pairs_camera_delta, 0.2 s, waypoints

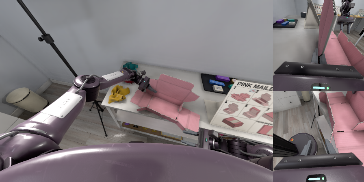R 272 259 515, -64 12 75, 47 -72 51, 44. L 140 0 674, 84 54 -1, -47 72 -52, 3. Base. Head 0 54. Camera 611, 0 -58 -81

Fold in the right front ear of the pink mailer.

R: position x=+9 y=-32 z=+26 rotation rx=+0.0 ry=+0.1 rz=+0.0 grip=+1 | L: position x=+1 y=+1 z=+1 rotation rx=+0.0 ry=+0.2 rz=-0.2 grip=-3 | base forward=+0 left=+0 turn_left=+0.0
